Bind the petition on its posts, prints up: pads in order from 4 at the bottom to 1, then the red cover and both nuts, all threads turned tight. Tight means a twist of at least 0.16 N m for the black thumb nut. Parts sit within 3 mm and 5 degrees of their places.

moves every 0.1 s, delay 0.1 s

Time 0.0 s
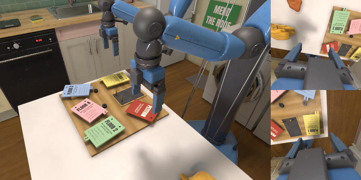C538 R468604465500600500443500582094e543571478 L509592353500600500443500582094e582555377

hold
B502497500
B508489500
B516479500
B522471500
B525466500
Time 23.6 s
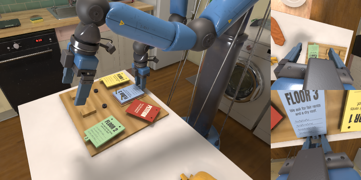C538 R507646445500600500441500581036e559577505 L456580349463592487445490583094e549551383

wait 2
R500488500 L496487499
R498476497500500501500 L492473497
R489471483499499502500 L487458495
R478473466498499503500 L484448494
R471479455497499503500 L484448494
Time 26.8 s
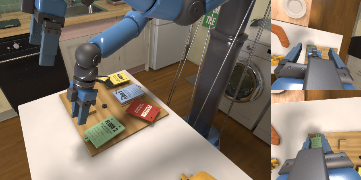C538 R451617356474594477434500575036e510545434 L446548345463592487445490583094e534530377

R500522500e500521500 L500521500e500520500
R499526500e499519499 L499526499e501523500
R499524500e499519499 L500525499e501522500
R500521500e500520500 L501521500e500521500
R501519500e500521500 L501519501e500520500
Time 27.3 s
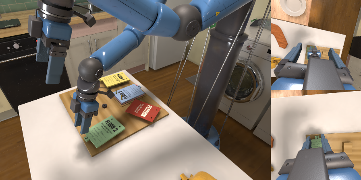C538 R451629356474594477434500575036e509554434 L445560345463592487445490583094e535540378

R501519501e500521500 L501519501e500520500
R500518500e500520500 L500519501e500519500
R500516500e501522501 L500516500e499518500
R500510500e501520502 L500510500e498514499
hold
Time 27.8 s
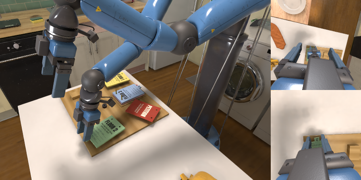C538 R451639356474594477434500575036e509566434 L446570345463592487445490583094e535551378

hold
hold
hold
hold
R500501500
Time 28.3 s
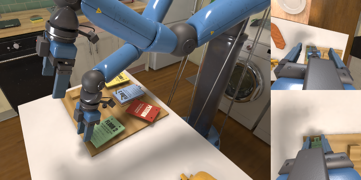C538 R451639356474594477434500575036e510568434 L446570345463592487445490583094e534552377

hold
hold
hold
R500504500
R500508500500499500500
R500509500
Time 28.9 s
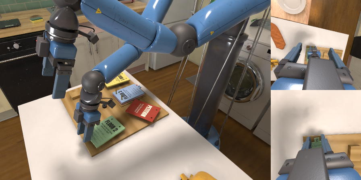C538 R451640356474594477434500575036e509568434 L446570345463592487445490583094e534553377

R500509500
R500507500
R501505501
hold
R500501500
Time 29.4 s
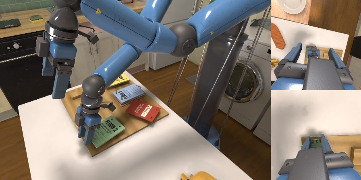C538 R451644356475594477433500574036e508566433 L446570345463592487445490583094e534553377

hold
hold
R500499500500500500464
hold
hold
hold
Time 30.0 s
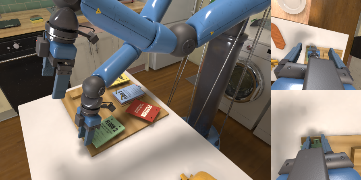C538 R451645356475594477433500574036e508565432 L446570345463592487445490583094e534553377

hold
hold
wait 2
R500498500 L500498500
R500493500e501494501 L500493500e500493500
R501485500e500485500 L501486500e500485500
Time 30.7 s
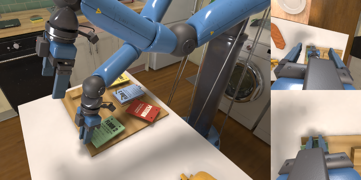C538 R451644356474594477433500574020e508565433 L446570345463592487445490583094e534552377

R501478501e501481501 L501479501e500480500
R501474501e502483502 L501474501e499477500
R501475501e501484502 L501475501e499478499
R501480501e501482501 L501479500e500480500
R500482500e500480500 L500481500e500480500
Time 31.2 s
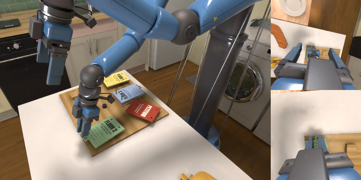C538 R451632356474594477433500574005e509555433 L446557346463592487445490583094e534540377

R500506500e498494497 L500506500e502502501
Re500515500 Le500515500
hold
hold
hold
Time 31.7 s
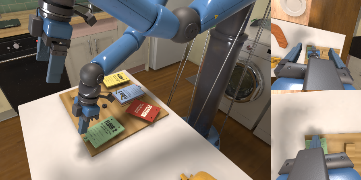C538 R451632356475594477433500574000e509556434 L446558345463592487445490583094e534541377

R501499501500500500537 L505501492
R500497500 L509502481499500500500
R500486500502500498500 L513503470498499499500
R500472500504501495500 L516503463497499498500
R499460500506502493500 L516502463
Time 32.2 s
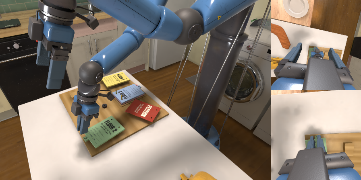C538 R451628356477595479433500575026e508555433 L450559335464592484444493583094e536542372

R499456501508502492500 L513502469498500499500
R499463502506501493500 L510501477
R499475502503501496500 L507500486
R500488501 L503500494
R500495500 L500500499
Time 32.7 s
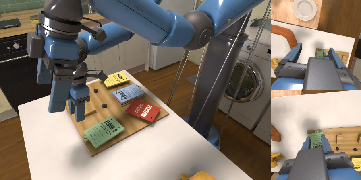C538 R450610356487598489435500576037e504546428 L456560322466592482444495583094e539542366

hold
hold
hold
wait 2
R500501501 L501501501
R500507501e500508500 L501506501e500508501
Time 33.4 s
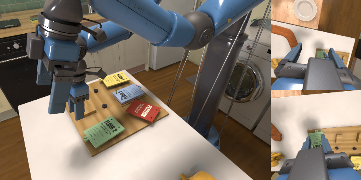C538 R450609356487598489435500576037e504545428 L456560322466592482444495583094e539542366

R500514501e500516500 L500514500e500515500
R500520500e500520500 L500520500e500520500
R500524499e500519499 L499524499e501523501
R500524500e500519500 L500524500e501523501
R500520500e500519500 L501520500e500521501
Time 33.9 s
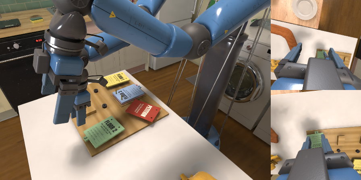C538 R451620356487598489435500576037e504555428 L456571322466592482444495583094e539553367

R500520500e500520500 L501519501e500520501
R501519500e500520500 L500519501e500520501
R500518500e500520500 L500518500e500519501
R500519500e500520500 L500519500e500520500
R500520500e500520500 L500520500e500521501
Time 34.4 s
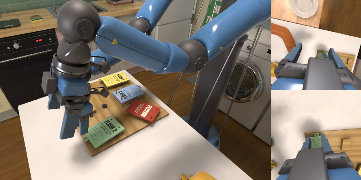C538 R450631356487598489435500576037e504566428 L456582322466592482444495583094e539564367

R500519500e500521500 L500520500e500521501
R500515500e500522501 L500516500e499519500
R500509500e500517501 L501509500e499513500
hold
hold
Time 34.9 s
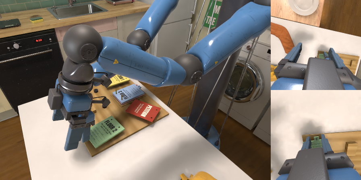C538 R450639356487598489435500576037e504575428 L456590322466592482444495583094e539572366

hold
R501500501
hold
hold
hold
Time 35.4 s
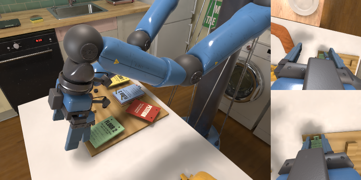C538 R450639356487598489435500576037e504576428 L456590322466592482444495583094e539572366

hold
L500499501
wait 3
R500505500
R500511500
R500511500
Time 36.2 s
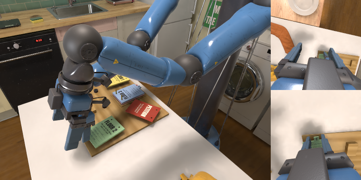C538 R450640356487598489435500576037e504575428 L456590322466592482444495583094e539572366

R500509500
R500507500
R501505500
hold
hold
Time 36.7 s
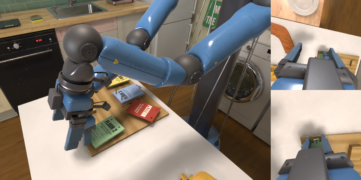C538 R450645356487598489435500576037e503574427 L456590322466592482444495583094e539572366

R500500501
hold
R500500500500500500463
hold
hold
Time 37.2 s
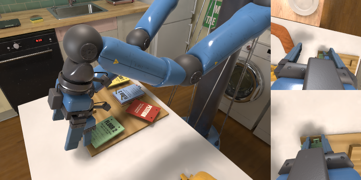C538 R450645356487598489435500576037e503574427 L456590322466592482444495583094e539572366

hold
hold
hold
hold
hold
hold
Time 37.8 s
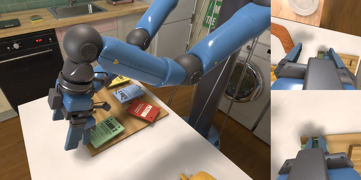C538 R450645356487598489435500576020e503573427 L456590322466592482444495583094e539572366

hold
R500498501 L500498500
R500493501e499493500 L500494500e500495501
R500487500e499484499 L501488500e500488501
R501481500e499479499 L501481501e500482501
R501476501e500480500 L501476501e499479500
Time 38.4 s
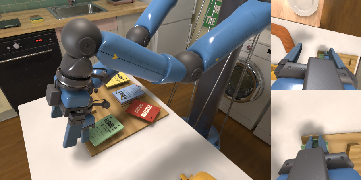C538 R450641356486598489435500576020e503571427 L456586322466592482444495583094e539569366

R501473501e500481501 L500473500e499477500
R501475501500500499500e500481501 L500476500e499478500
R500478500e499480500 L500479500e500480500
R500481500e500481500 L500482500e500482501
R500483500e500481500 L501482500e500483501
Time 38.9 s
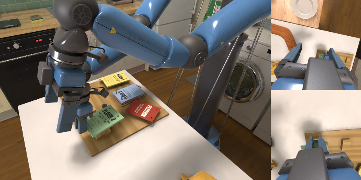C538 R450628356487598489435500576020e503560428 L456573322466592482444495583094e539557366

R501483500e500481500 L501482501e500483501
R501481501e500481500 L501482501e500482501
R501480501e500480500 L500481500e500481501
R500480501e500480500 L500481500e500481501
R500480500e500480500 L500480500e500481501
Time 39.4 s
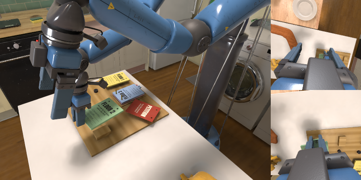C538 R450618356487599489435500576020e503550428 L456563322466592482444495583094e539546366

R500481500e500480500 L500481500e500482501
R501481500e500481500 L501481500e500482501
R501481501e500481500 L501482501e500482501
R501485501e499478499 L500485501e501483501
R500491500e499482498 L500491501e501489501
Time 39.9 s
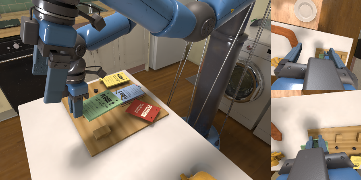C538 R450608356487599489435500576020e503539428 L456552322466592482444495583094e539536366

Re499492499 Le502496501
R500499500
hold
hold
hold
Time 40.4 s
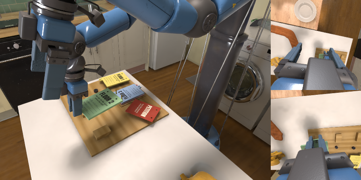C538 R450607356487599489435500576020e503534427 L456551322466592482444495583094e539533366

R504500505500497500500
R508502510500494500500 L501499500
R513506518500488500500
R519508525500481500500
R524510532500474500500
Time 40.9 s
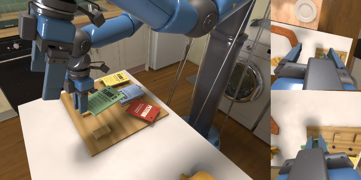C538 R455608362489598487425500566020e507545433 L456551322466592482444495583094e539533366

R527511536501467500500
R528511536501464499500
R527511533500463499500
R524511531500462500500
R523510530501463500500
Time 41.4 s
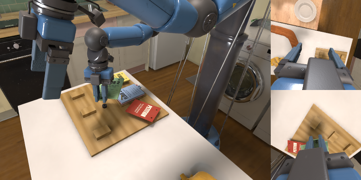C538 R469615381499598482400500507020e517567452 L456551322466592482444495583094e539533366

R523509529501463499500
R522509529500463499500
R521509529500463500500
R522509529500463500500
R521509529501463500500
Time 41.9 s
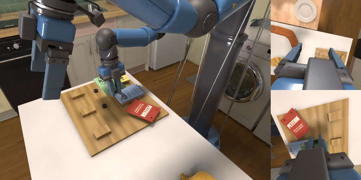C538 R481620397511598486420500439020e525575465 L456551322466592482444495583094e539533366

R521509529501463500500
R521509530500463500500
R522510531500463500500
R523510532500463500500
R523510534501463500500
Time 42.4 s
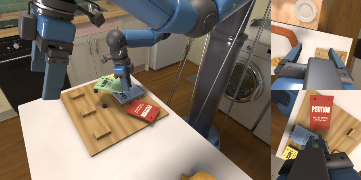C538 R493626414517598496480500402020e533580475 L456551322466592482444495583094e539533366

R524511536500463500500
R526512538500463500500
R525512537500468500500
R523512534500474500500
R517512524500482500500
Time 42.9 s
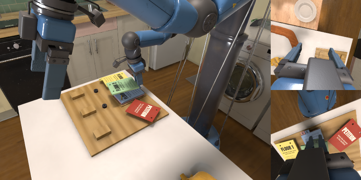C538 R506632435516598508545500410020e546583490 L456551322466592482444495583094e539533366

R509511513500491500500
R504507505500496500500
R501503501
R500500500500500501500
hold
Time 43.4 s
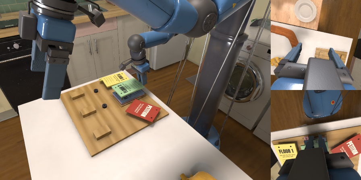C538 R510637440515598510557500418020e551583497 L456551322466592482444495583094e539533366

hold
hold
hold
hold
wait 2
R500500499
